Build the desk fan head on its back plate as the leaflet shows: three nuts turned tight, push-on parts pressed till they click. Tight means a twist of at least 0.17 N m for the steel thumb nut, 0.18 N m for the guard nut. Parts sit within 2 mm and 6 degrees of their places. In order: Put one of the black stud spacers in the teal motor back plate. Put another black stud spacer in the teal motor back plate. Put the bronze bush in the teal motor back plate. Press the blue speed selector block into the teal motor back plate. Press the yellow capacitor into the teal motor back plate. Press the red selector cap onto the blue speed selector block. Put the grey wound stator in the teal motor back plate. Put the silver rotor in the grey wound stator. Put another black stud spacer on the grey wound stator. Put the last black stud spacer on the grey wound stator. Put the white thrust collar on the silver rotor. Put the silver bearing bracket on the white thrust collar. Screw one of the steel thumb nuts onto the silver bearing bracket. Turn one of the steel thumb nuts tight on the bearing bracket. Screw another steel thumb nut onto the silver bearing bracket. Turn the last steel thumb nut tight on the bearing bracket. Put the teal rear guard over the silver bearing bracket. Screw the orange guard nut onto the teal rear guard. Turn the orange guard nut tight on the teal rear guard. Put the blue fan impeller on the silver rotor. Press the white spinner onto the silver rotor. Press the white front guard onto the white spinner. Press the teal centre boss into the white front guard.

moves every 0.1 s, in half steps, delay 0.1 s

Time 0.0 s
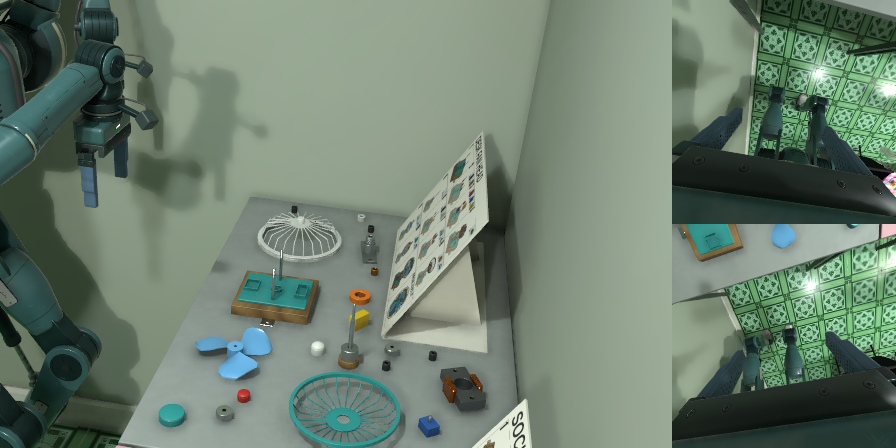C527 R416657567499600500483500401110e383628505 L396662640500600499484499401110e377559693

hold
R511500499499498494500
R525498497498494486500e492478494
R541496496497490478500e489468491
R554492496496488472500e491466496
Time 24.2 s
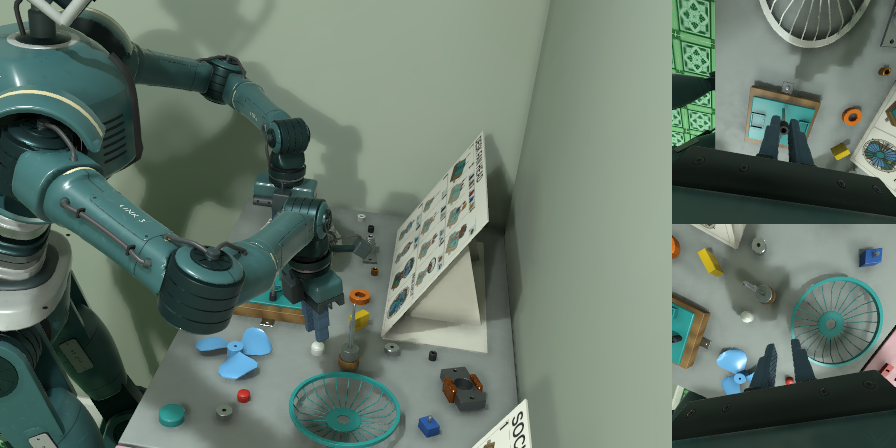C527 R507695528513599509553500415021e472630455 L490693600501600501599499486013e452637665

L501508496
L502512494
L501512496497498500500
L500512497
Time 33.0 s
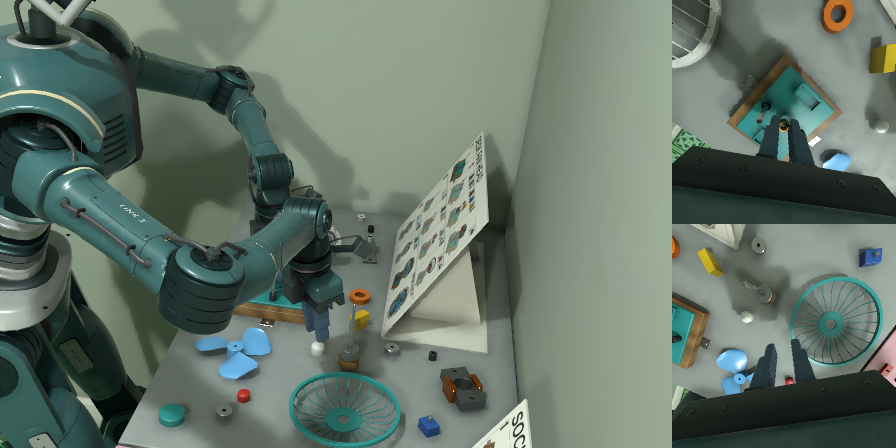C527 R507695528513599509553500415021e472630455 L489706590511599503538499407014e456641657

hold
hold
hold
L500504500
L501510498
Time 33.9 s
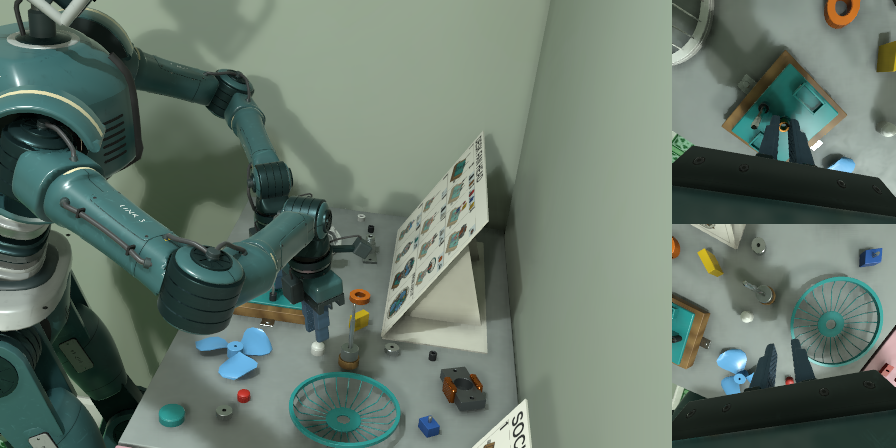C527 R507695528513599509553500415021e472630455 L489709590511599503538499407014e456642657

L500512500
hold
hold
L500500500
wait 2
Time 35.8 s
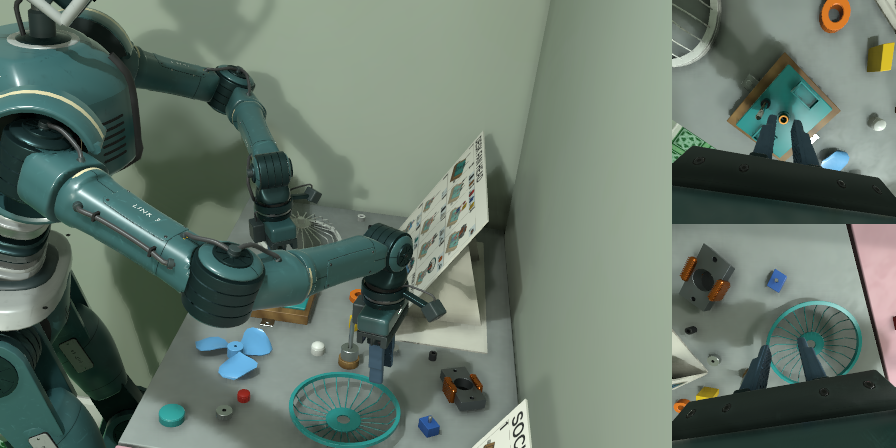C527 R534702513505600497458499409037e477633465 L489702590511599503538499407022e457640657

R562514469505564504500 L524422528501500498500
R562516469505564504500 L542442547
R559518469503560502500 L555470563501500498500
R548524476503548502500 L565494573501500498500
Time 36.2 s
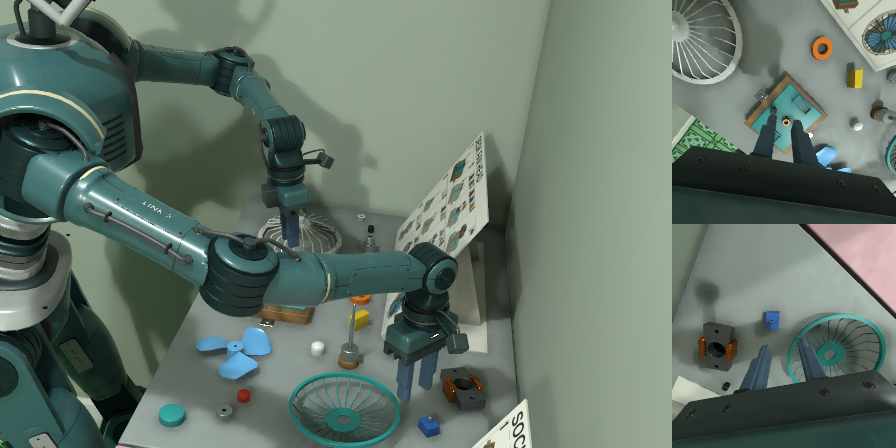C527 R549705506500600498418499443037e482635477 L497688599512599504538499407022e455630663

R534526486503534500500 L564506574502500497500
R516518492501518498500 L566512575
R505506496 L565512573501500496500
L566512575501500496500
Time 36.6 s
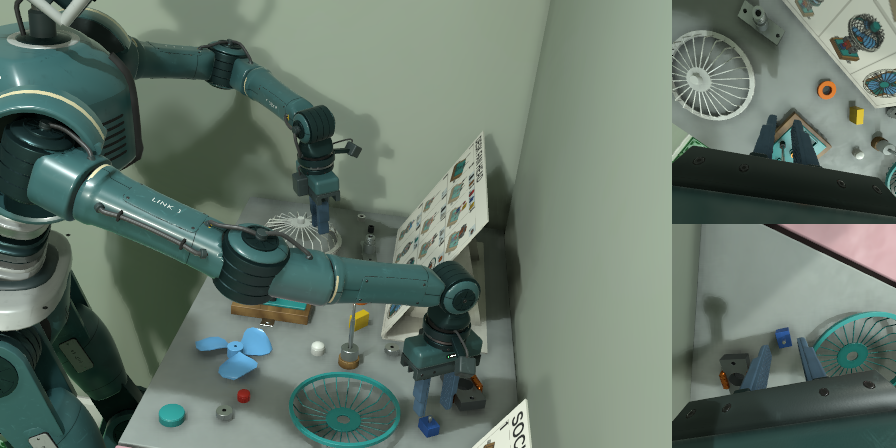C527 R553709504499600500410499457037e484637483 L509689613514599505538499407022e453629666

L564512574501500496500
L564512571
L559512568502500497500
L549510555
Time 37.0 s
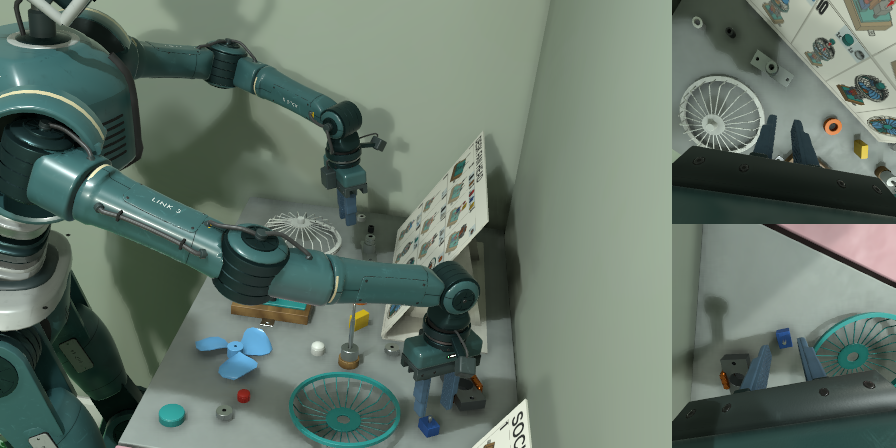C527 R553709504500600500410500457037e483637483 L524692630516599505538499407022e453629667

L535506540
L518502519500500497500
L507500508
L502500501501500498500
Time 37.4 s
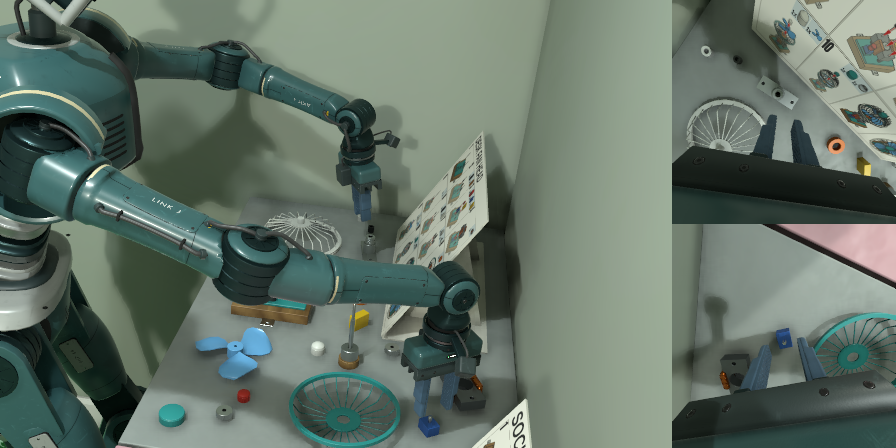C527 R553709504500600500410500456037e483637483 L529692635517598505538498407022e454630666

hold
R500504500
R500520500 L498500499
R499538502
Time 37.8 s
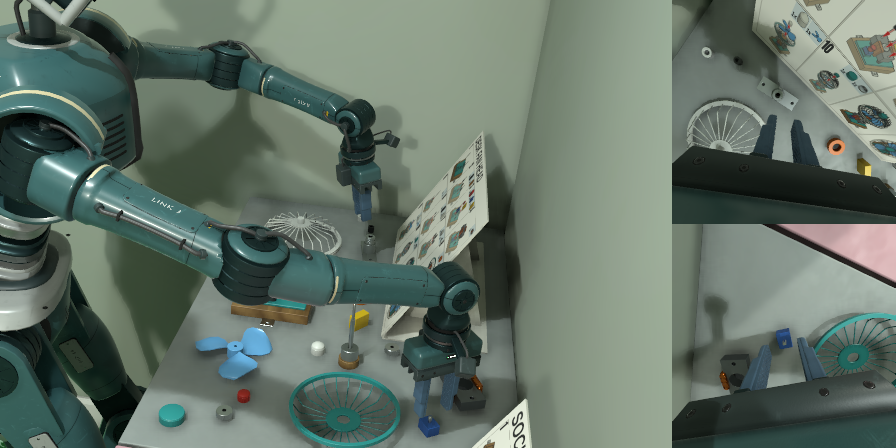C527 R553709504500600500410500456037e483637483 L530692635518598506538499407022e454630666

R499544502
R500538500500502500500
R498524499
R500508500500500500500
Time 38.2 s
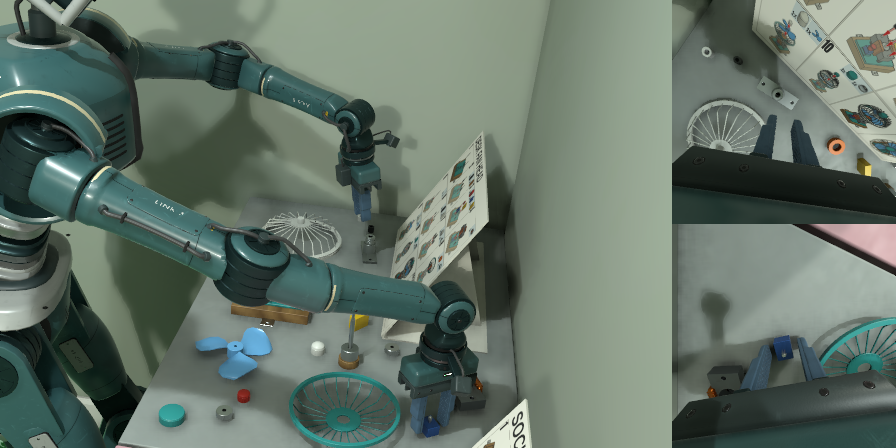C527 R553718504499600500410499457037e483640488 L529692635518598506538499407022e453630666

hold
R500500500500500500463
hold
hold
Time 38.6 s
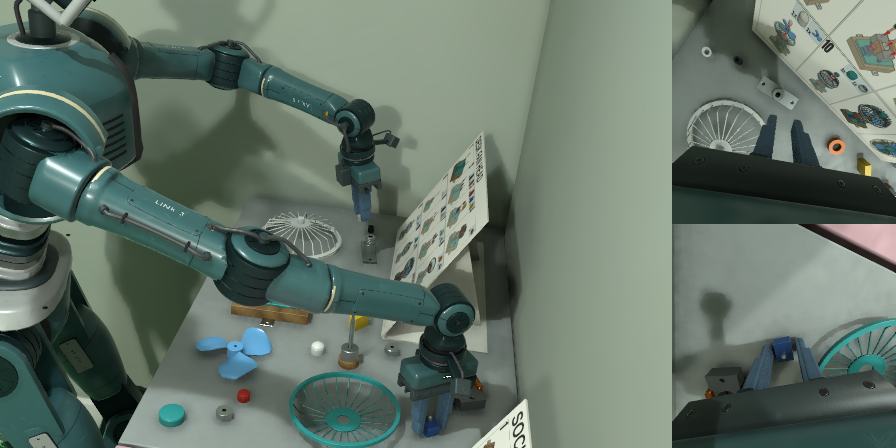C527 R553718504499600500410499457028e483641489 L529692635518598506538499407022e453630666

hold
hold
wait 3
R500492500
R500480500
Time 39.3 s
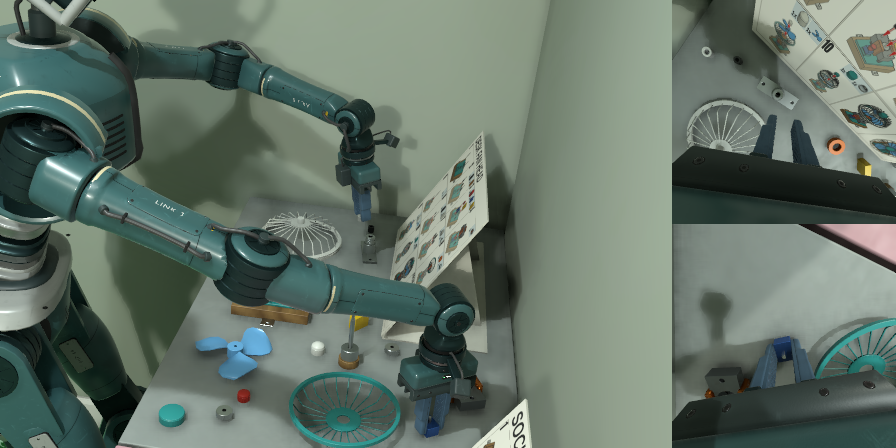C527 R553718504499600500410499457021e483641488 L529692635518598506538499407022e453630666

R501452498
R502426501
R500408500 L500500500
R500400500
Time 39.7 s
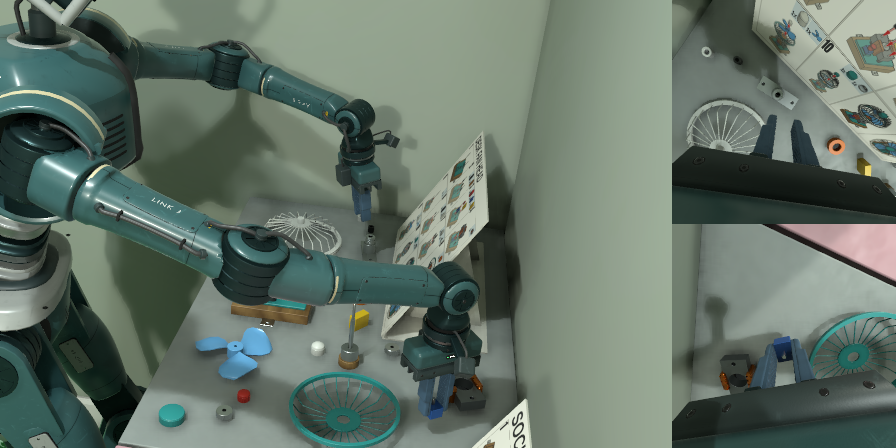C527 R553704504500600500410500457021e484634481 L529692635518598506538499407022e453630666

R500400500
R498402503
R488406516500502500500
R472420529500506500500
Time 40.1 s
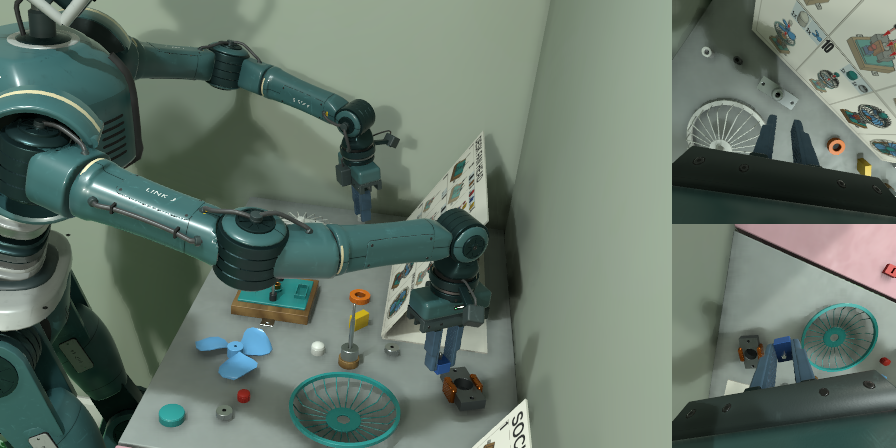C527 R552683505500600500409500458021e484625475 L529693635518598506538499407022e453630666

R455448552500510500500
R442478566500514503500
R433500575500514503500
R433512575502514501500
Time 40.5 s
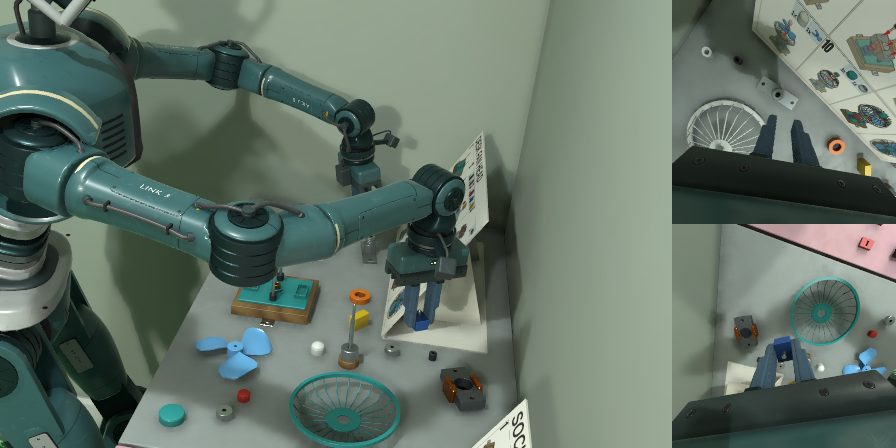C527 R543676516500600499407499465021e483623472 L529693635518598506538499407022e453630666

R434518573500514500500
R433520575500516500500
R433518577502516501500
R434516576502514501500
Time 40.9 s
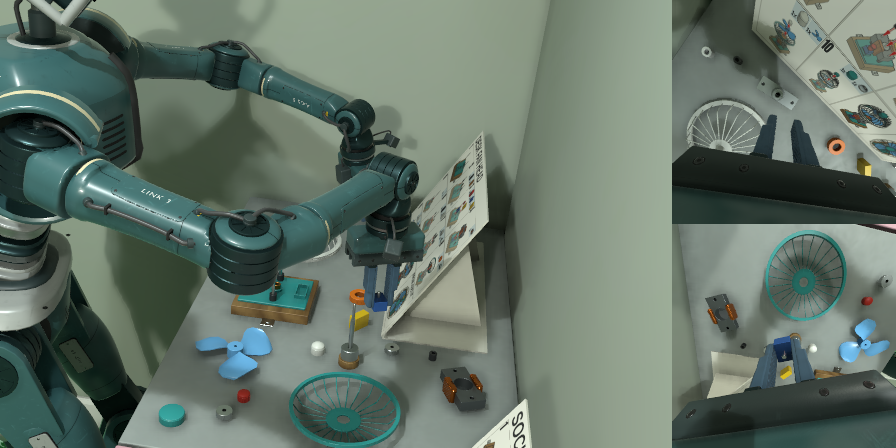C527 R527680533500600499403500476021e483627474 L529693635518598506538499407022e453630666

R433518575502514501500
R433518575500514500500
R433518575500514500500
R433518575500514500500
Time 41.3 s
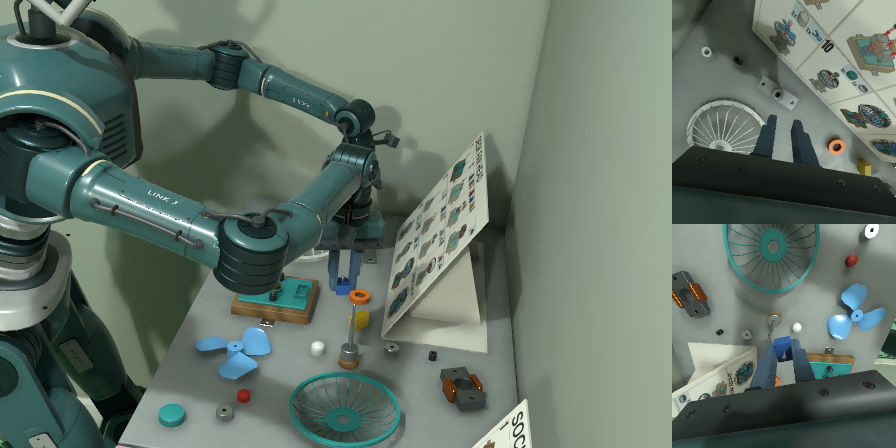C527 R513684549500600499401500486021e484631481 L529693635518598506538499407022e453630666

R433516575500514500500
R434516576502514501500
R436516574502514501500
R433518575500516500500
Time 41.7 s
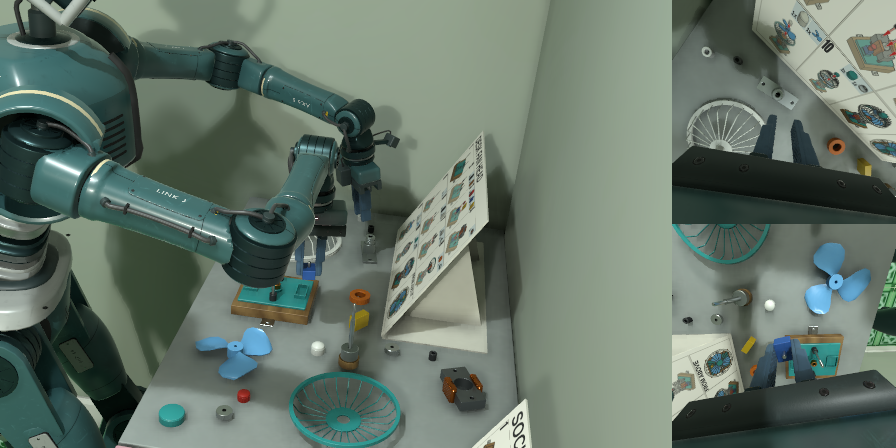C527 R500687563499600500400499495021e486634489 L529693635518598506538499407022e453630666

R434518573500514500500
R433518575500514500500
R434522573500514500500
R436530570500514500500
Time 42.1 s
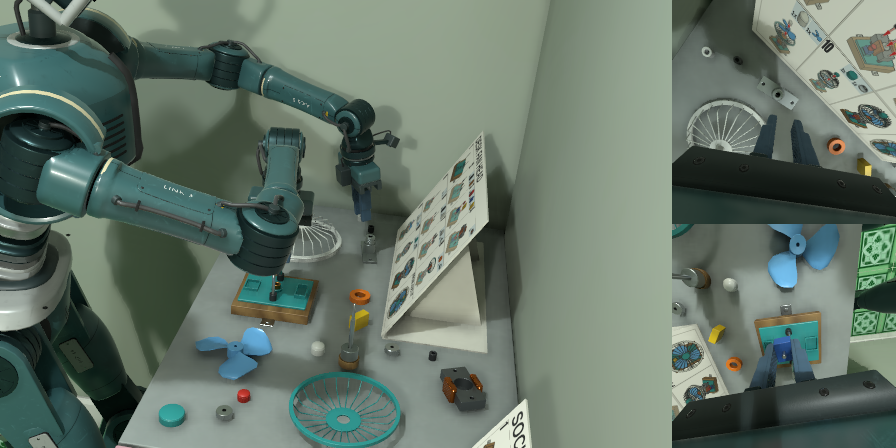C527 R487691579500600499400500506021e486638503 L529693635518598506538499407022e453630666

R449552557502512501500
R463570542502508501500
R480570523
R493554510501502498500
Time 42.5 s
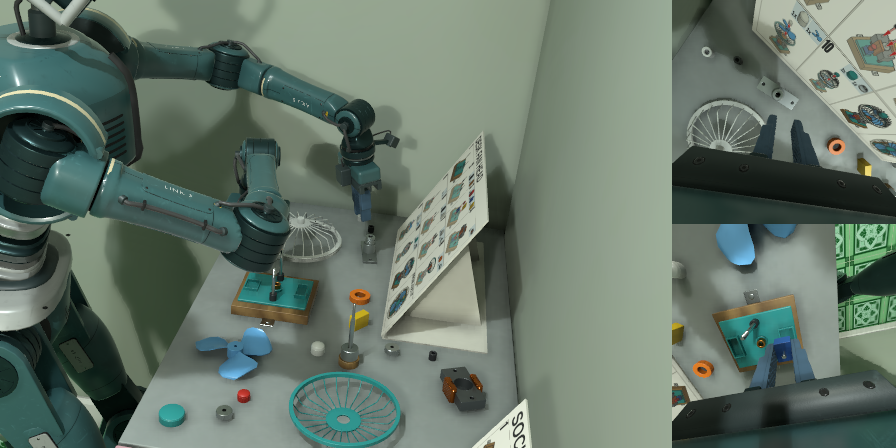C527 R477702589499600499401499513021e482644515 L529693635518598506538499407022e453630666

R499532502
hold
hold
R500500500
R500502500
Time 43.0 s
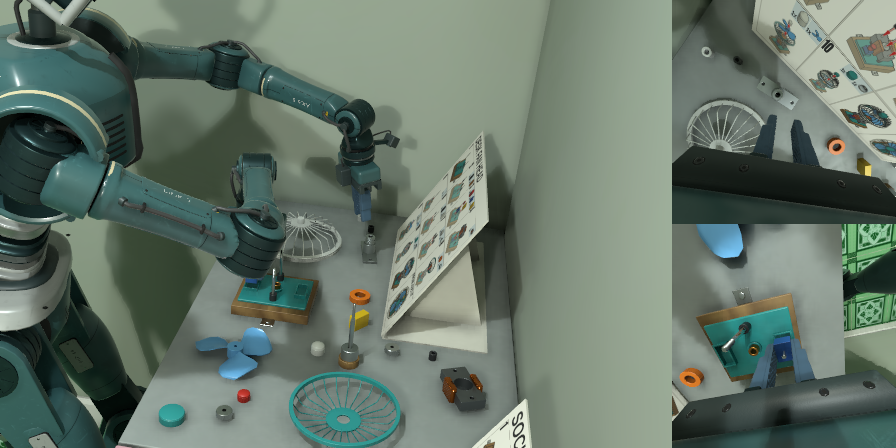C527 R476708590500600500401500514021e480647516 L529693635518598506538499407022e453630666

R500506500
R500508500
R500510500
R500512500
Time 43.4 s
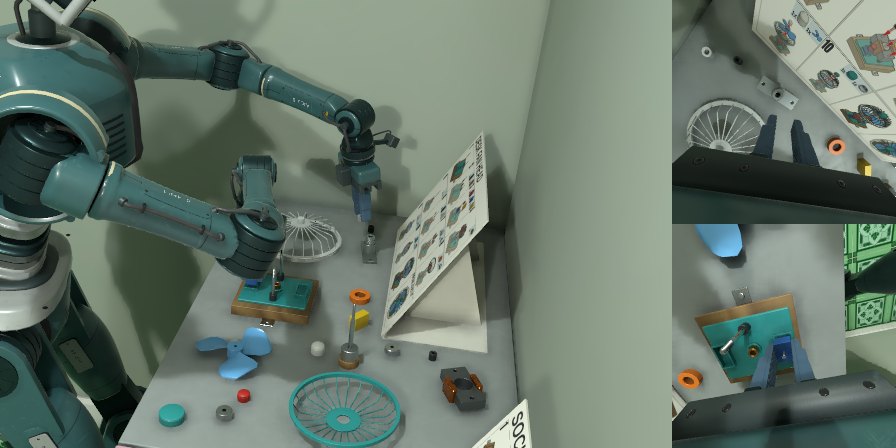C527 R476709590500600499401500514021e480648516 L529693635518598506538499407022e453630666

R500512500
R500512500
R500512500
R500512500
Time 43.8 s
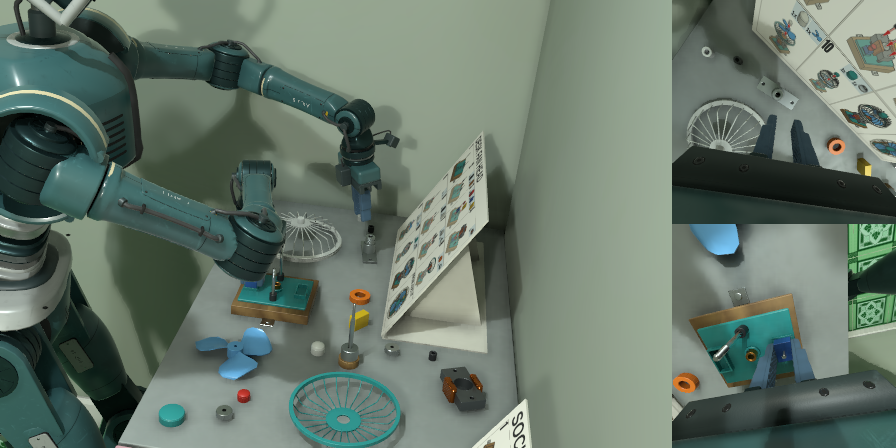C527 R476712590500600499401500514021e480649516 L529692635518598506538499407022e453630666

R500516500
R500520500
R500522500
R500500500
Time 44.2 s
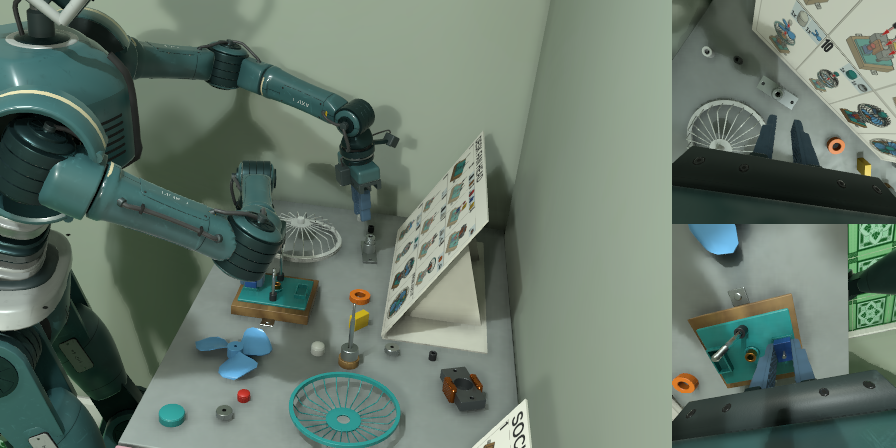C527 R476712590500600499401500514021e480649516 L529692635518598506538499407022e453630666

hold
hold
hold
hold
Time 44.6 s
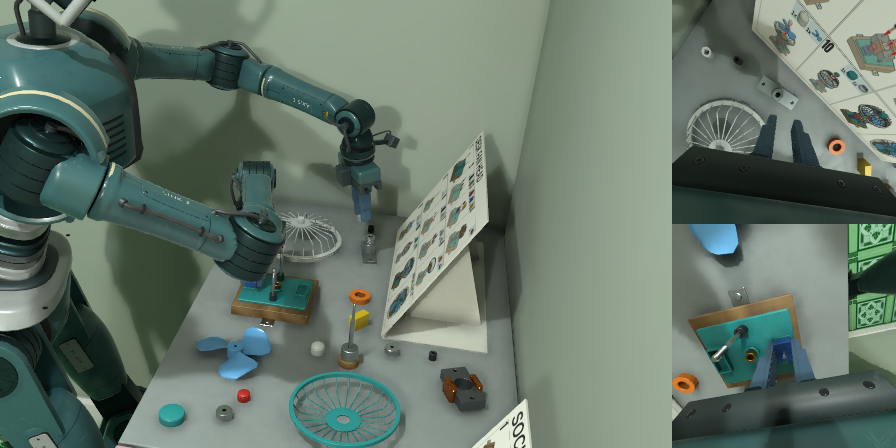C527 R476712590500600499401500514021e480649516 L529692635518598506538499407022e453630666

hold
R500500500500500500515
R500500500500500500508
hold
hold
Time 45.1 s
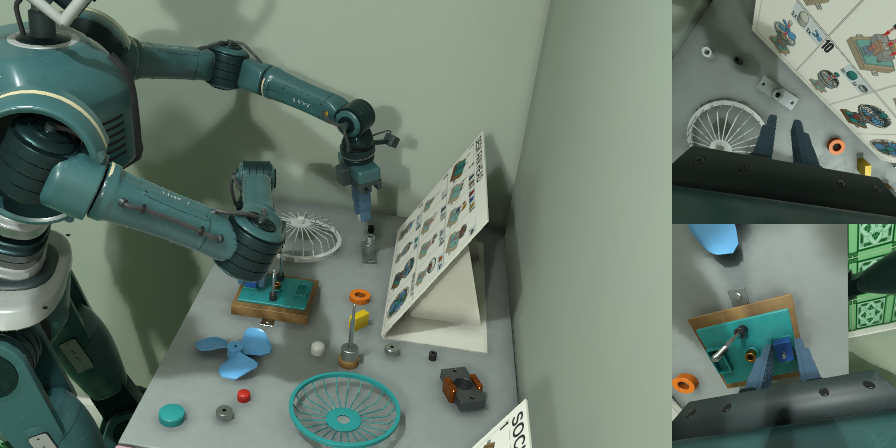C527 R476712590499600499401500514029e480649516 L529692635518598506538499407022e453630666

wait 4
R500490500
R500472500
R500448500
R500428500
